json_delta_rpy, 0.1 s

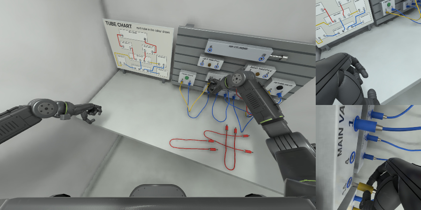R 659 -288 145, 77 58 -26, -16 -21 -96, 3, tips 13 27 90, 15 48 91, 5 38 52, -9 36 47, -18 35 43. L 436 291 121, -15 -34 -93, -92 40 0, 14, tips 14 -21 90, 14 -59 91, 5 -37 62, -8 -34 56, -18 -33 51. Base. Head 0 52. Camera 129 1 612, 62 0 -78, 0 -100 0

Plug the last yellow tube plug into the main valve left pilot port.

{"right": {"grip": 0.00}}
